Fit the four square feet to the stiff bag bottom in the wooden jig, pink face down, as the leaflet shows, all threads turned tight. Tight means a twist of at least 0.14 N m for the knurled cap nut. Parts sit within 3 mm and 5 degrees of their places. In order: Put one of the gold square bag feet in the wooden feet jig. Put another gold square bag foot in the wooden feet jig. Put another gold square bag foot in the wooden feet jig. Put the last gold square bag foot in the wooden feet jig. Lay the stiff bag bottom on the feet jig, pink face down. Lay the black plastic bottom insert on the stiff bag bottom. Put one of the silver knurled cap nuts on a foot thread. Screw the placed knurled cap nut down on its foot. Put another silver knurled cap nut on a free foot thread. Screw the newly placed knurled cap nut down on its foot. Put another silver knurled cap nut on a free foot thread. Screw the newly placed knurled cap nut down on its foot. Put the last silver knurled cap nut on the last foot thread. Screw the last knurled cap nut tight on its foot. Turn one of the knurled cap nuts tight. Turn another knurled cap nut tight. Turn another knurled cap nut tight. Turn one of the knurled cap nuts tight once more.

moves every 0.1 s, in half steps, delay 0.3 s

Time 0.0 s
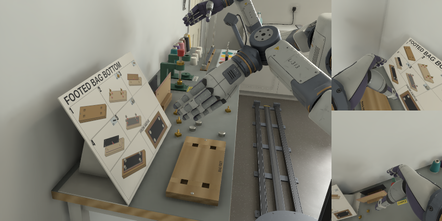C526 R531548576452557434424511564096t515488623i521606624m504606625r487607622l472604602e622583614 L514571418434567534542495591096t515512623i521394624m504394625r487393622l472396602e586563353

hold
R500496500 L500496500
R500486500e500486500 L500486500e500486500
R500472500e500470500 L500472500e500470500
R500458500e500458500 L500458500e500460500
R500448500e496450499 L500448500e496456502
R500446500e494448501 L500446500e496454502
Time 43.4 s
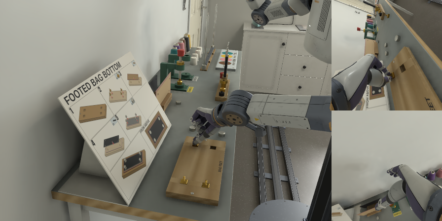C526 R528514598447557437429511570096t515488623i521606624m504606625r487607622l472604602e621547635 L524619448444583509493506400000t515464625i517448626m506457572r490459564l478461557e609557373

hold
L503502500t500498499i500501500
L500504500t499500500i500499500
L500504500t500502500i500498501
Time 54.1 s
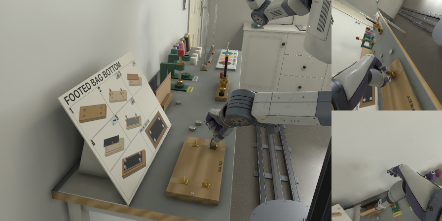C526 R527514598447557437429511570096t515488623i521606624m504606625r487607622l472604602e621547635 L537618444465592517481510402000t515462624i516446626m506457571r490459563l479461558e610551370

L500502500501500506500
L503502500503500512500
L507502498505500517500
L510502497506500518500
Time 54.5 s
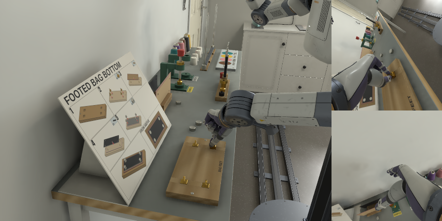C526 R527514598447557437429511570096t515488623i521606624m504606625r487607622l472604602e621547635 L536619445464592517481510402000t515462624i516446626m506457571r490459563l479461558e610552370

L507502498505500517500
L504502498
hold
hold
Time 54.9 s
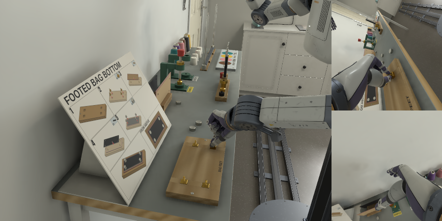C526 R528514598447557437429511570096t515488623i521606624m504606625r487607622l472604602e621547635 L537619444453586520480511403000t515462624i516446626m506457571r490459563l479461558e614551369

hold
hold
L500502500t500498500
L500504500t500499500i500501500
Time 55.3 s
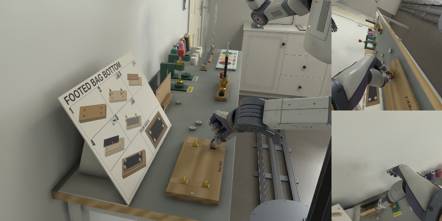C526 R527514598447557437429511570096t515488623i521606624m504606625r487607622l472604602e621547635 L537619444451585520479511403000t515462624i516446626m506457571r490459563l479461558e615551368

L502506501t500501500i500499500
Lt500503500i500497500
L500502500t500505500i499495500
Lt500507500i499492500m500500501r500500501l500500501
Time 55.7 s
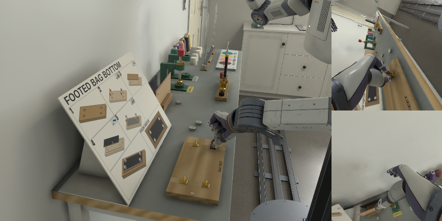C526 R528514598447557437429511570096t515488623i521606624m504606625r487607622l472604602e621547635 L537620444452585520479511403000t515462625i516445626m506457571r490459563l479461558e615551368

Lt500505500m500500502r500500502
Li500496500l500500502
L500494500m500500502r500500502
L502490501
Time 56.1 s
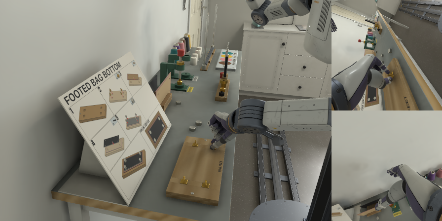C526 R528514598447557437429511570096t515488623i521606624m504606625r487607622l472604602e621547635 L538620444452585520479511403005t515468625i515440626m506456572r490459564l479461558e615551368

L503484500
L504482498
L502482497
L503486500
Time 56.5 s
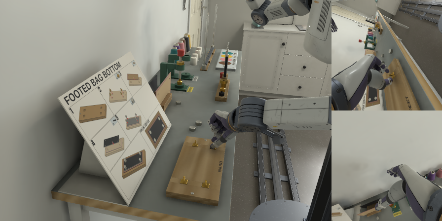C526 R527514598447557437429511570096t515488623i521606624m504606625r487607622l472604602e621547635 L538619444452585520479511403008t515469625i516437626m507456574r491459566l479461559e615551368

hold
L500498500
hold
hold
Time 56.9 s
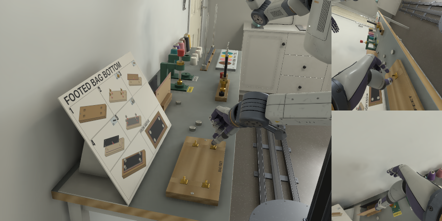C526 R528514598447557437429511570096t515488623i521606624m504606625r487607622l472604602e621547635 L538615444451585520479511403008t515470625i516437626m507456574r491459566l479461560e616549367

Lt500501500i500498500m500500501
Lt500510502i500487502m499499509
Lt500525502i501474502m498486535
Lt500535500i504467500m498459547
Lt500532497i507471497m499446540
Lt500521496i506482496m502455517
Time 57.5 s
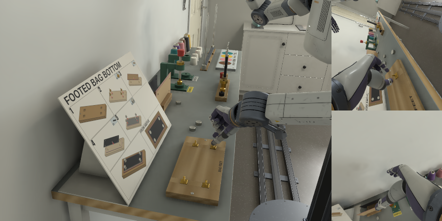C526 R528514598447557437429511570096t515488623i521606624m504606625r487607622l472604602e621547635 L538615444451585520479511403016t515474626i516430627m506456580r491459566l479461560e616549367

Li505491497m502472502
Lm502487499
hold
L499486502t500484501i500510500m500513500
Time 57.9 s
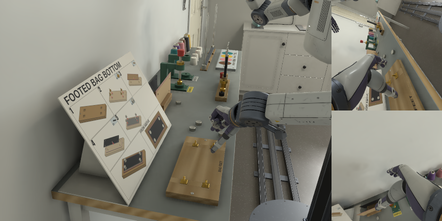C526 R528514598447557437429511570096t515488623i521606624m504606625r487607622l472604602e621547635 L538615444452585520479511403091t515508624i522398625m505407626r491459566l479461560e616549367

L499464504501498498500m500513500
L493450525503488492500t500486500m500512500e487480497
L483452560511472480500t500489500i500508499m500512500e465492508
L474460587515460471500t500486500i500510500m500512500
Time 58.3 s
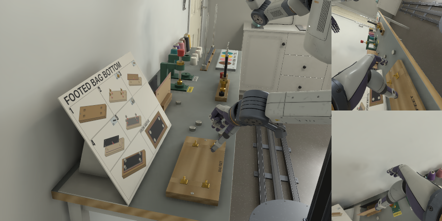C526 R527514598447557437429511570096t515488623i521606624m504606625r487607622l472604602e621547635 L538613444452585520480511403087t515504624i523403627m506402625r491459566l479461560e616548367

L472468596515456468500t500486500i500511500m500512500
L472472596515454468500t500489500i500512500m500512500
L472472600516452467500t500491500i500511500m500512500e433534546
L469472603519450464500t500492500i500512500m500511500
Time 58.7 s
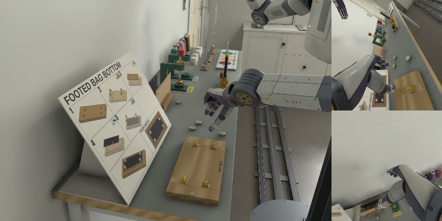C526 R528514598447557438429511570096t515488623i521606624m504606625r487607622l472604602e621547635 L535605455459589518498519402061t515490624i523413625m506415625r491459566l479461560e610547368

L468472608518448461500t500496499i500503499m500502499
L464470612518444461500t500501500i500503500m500502500
L462470615518442461500t500498500i500503500m500502500
L460472614520444462500t501486497i499509498m500509498r500500498l500500498
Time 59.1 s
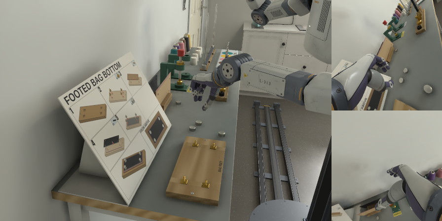C526 R528514598447557438429511570096t515488623i521606624m504606625r487607622l472604602e621547635 L529599478478596518540526412031t515476624i523429626m506431625r491459566l479461560e596555378

L455478608517448465500t500499500i500501500m500501500r499500500l501500500
L445486602515454468500t501490498i500505499m500505499r500500499l500500499
L435494594514460473500t500506501i501497501m500497501r500500501l500500501
L426500587511466476500t500504501m500498501
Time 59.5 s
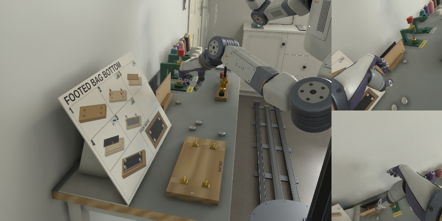C526 R527514598447557438429511570096t515488623i521606624m504606625r487607622l472604602e621547635 L521593502497596526577519439019t515469623i523435624m506435624r491459565l479461559e581567399

L424508580512470479500
L426510571509474482500
L441514555507480488500
L466518529504488495500
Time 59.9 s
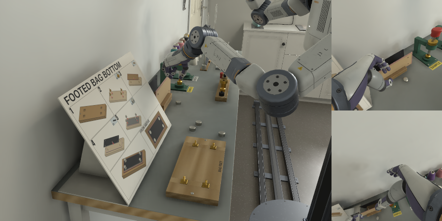C526 R527514598447557438429511570096t515488623i521606624m504606625r487607622l472604602e621547635 L508592522508593536593506464024t515473624i524433625m506433625r490459566l479461559e571571424

L488520508501494498500
L498512499
hold
L498502499
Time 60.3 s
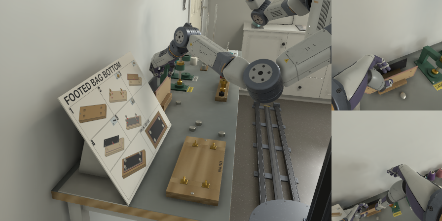C526 R527514599447557438429511570096t515488623i521606624m504606625r487607622l472604602e621547635 L498595532510591541597500475026t515474624i524432625m506433625r490459566l479461559e566569441

hold
hold
hold
L498516499
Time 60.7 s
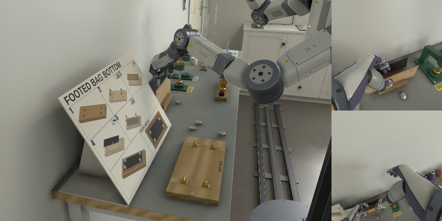C526 R528514598447557437429511570096t515488623i521606624m504606625r487607622l472604602e621547635 L498596532510591541597500476026t515474624i524432625m506433625r490459566l479461559e567569441

L497532498502502501500
L498538499e507508495
L497530500
L500518500
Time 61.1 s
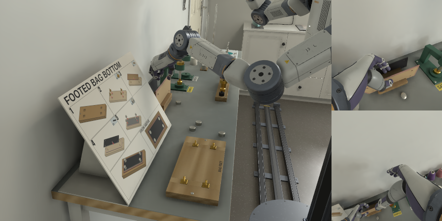C526 R528514598447557437429511570096t515488623i521606624m504606625r487607622l472604602e621547635 L498597531510591541597500476026t515474624i524432625m506433625r490459566l479461559e567569441

hold
L500500500
hold
hold
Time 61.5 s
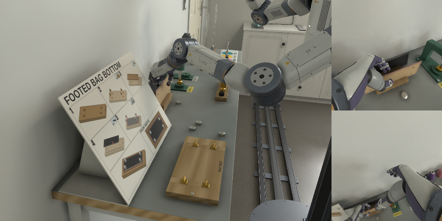C526 R527514598447557437429511570096t515488623i521606624m504606625r487607622l472604602e621547635 L497604531510591541597500475026t515474624i524432625m506433625r490459566l479461559e568571441

hold
Lt500495500i500504500m500505500
hold
Li500504500m500505500
Lt500496500i500505500m500505500
Lt500497500m500505500
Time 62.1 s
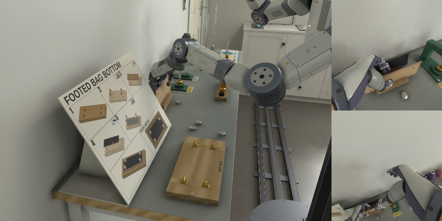C526 R527514598447557437429511570096t515488623i521606624m504606625r487607622l472604602e621547635 L497604531510591541597501475025t515473624i524433625m506433625r490459566l479461559e568571441

Lt500497500i500505500m500505500
Lt500496500i500505500m500505500
Li500505500m500505500
Lt500496500i500505500m500506500
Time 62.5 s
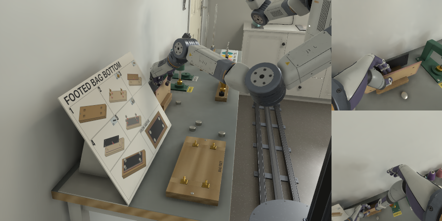C526 R528514598447557437429511570096t515488623i521606624m504606625r487607622l472604602e621547635 L497603531510591541597501475013t515468624i524439625m506440625r490459566l479461559e568571441

Lt500496500i500505500m500505500
Lt500496500i500505500
Lt500498499i499501499m500502498
Lt500493497i499502498m499504497r500500498l500500499
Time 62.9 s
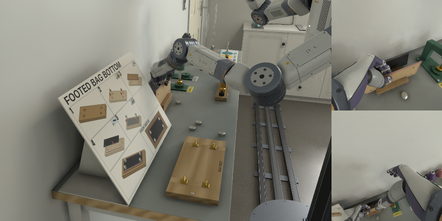C526 R528514598447557437429511570096t515488623i521606624m504606625r487607622l472604602e621547635 L497603531510591541597501475004t515464624i524444625m507446626r490459566l479461559e568571441

Lt501489496i499503498m499506497r500500497l501500497
hold
Lr500500497
Li499504499m499506497r500500497l501500497
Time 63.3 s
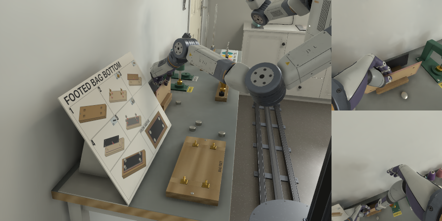C526 R528514598447557437429511570096t515488623i521606624m504606625r487607622l472604602e621547635 L497603531510591541597501475000t515463624i523447625m507448625r490459565l479461559e568571441

hold
Lr500500497
L500498500m500506497r499500497l500500498
L500486500
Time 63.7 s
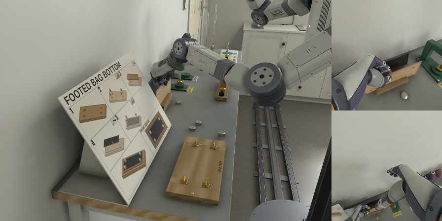C526 R528514598447557437429511570096t515488623i521606624m504606625r487607622l472604602e621547635 L497604531510591541597501475000t515462624i524448625m506448626r490459562l479461556e568571441

L502470501
L506454499r500499498l500499499
L514450496
L539456493496504502500
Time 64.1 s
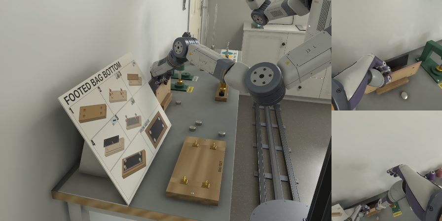C526 R527514598447557437429511570096t515488623i521606624m504606625r487607622l472604602e621547635 L497602531510591541597501475000t515462624i524448625m506448626r490460558l479461553e568571441

L563468489493510502500r500499499l500499499
L575478483488518503500
L571480478482526503500
L565480473472540506500r500498499l500499499
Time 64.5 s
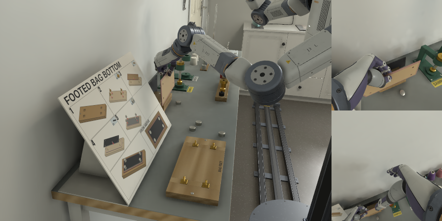C526 R527514598447557437429511570096t515488623i521606624m504606625r487607622l472604602e621547635 L503592531510591539596501473000t515462624i524448625m506449625r490459557l479460552e567569438

L562478467463552509500e476454469
L556480462457560509500
L551482459456562511500
L543482455456560511500
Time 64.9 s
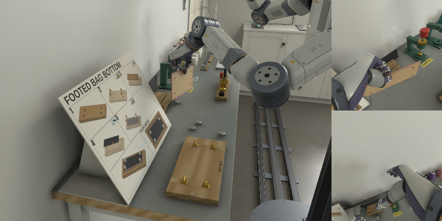C526 R528514598447557437429511570096t515488623i521606624m504606625r487607622l472604602e621547635 L516589526512596526590500457000t515462624i524448625m506449625r490458556l478459551e567568431

L539484451457560509500
L531488445458558508500
L527490440460556509500
L522490433458556510500
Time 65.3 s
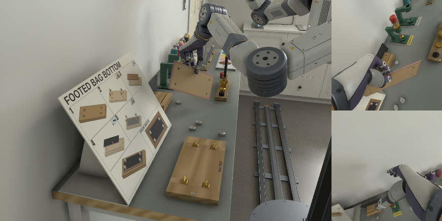C526 R528514598447557437429511570096t515488623i521606624m504606625r487607622l472604602e621547635 L527585515506599486561485422000t515462624i524448625m506449625r490457556l478458551e562557426

L519492428458556510500
L517496421458556510500
L516500416458558510500
L516504413458558510500
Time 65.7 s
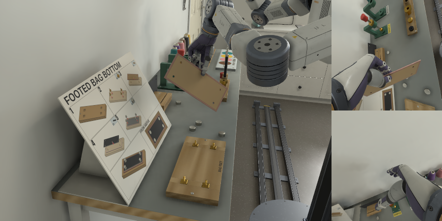C526 R527514598447557437429511570096t515488623i521606624m504606625r487607622l472604602e621547635 L532582501488590458528463411000t515462624i524448625m506449625r490457556l478458551e560549422

L514508412460554509500
L512512408460554509500
L512516402460554509500t500490496
L510520398460554509500e537478427
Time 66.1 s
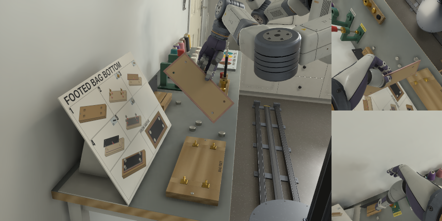C526 R527514598447557437429511570096t515488623i521606624m504606625r487607622l472604602e621547635 L535582482461573445496438421000t515462624i524448625m506449625r490457556l478458551e561542413

L508526394460554512500e548476421
L505534397461552510500
L505544397463550509500
L504552396465550508500
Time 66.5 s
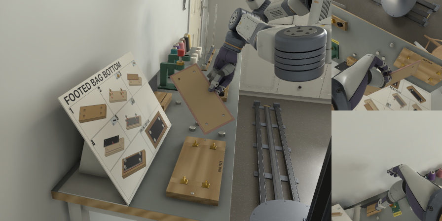C526 R527514598447557437429511570096t515488623i521606624m504606625r487607622l472604602e621547635 L536585462434553447475418448000t515462624i524448625m506449625r490457556l478458551e567538399

L501556396467548509500
L500558400468542508500
L500558413472536506500
L497558433482526503500
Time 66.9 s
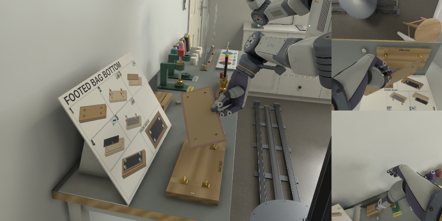C526 R527514598447557437429511570096t515488623i521606624m504606625r487607622l472604602e621547635 L536594440414536463468407482000t515462624i524448625m506449625r490457556l478458551e581536382

L493554454490516503500
L494542472
L496530486497502500500
L498518496
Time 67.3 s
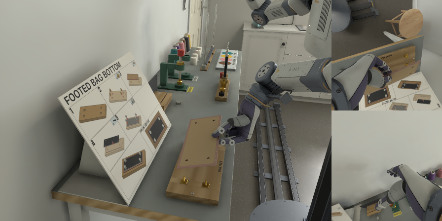C526 R528514598447557437429511570096t515488623i521606624m504606625r487607622l472604602e621547635 L535604426407528478471405504000t515462624i524448625m506449625r490457556l478458551e597535371

hold
hold
L500500500
hold
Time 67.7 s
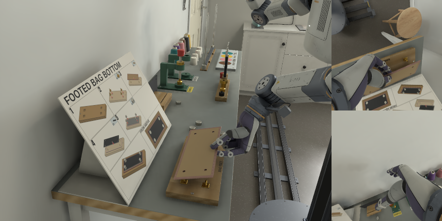C526 R527514598447557437429511570096t515488623i521606624m504606625r487607622l472604602e621547635 L534611422406527480471405508000t515462624i524448625m506449625r490457556l478458551e598537371

hold
hold
L499506502497500500500
L498510503494500498500
L496510502492500497500
